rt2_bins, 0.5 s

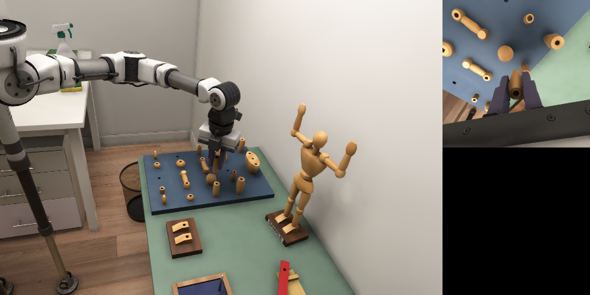R 739 14 893, 1 0 -100, 88 -48 1, 19. Base. Camera 600 -674 1457, 17 80 -58, 99 -13 11

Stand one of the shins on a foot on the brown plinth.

0 84 61 120 128 129 202 255 128 128 128
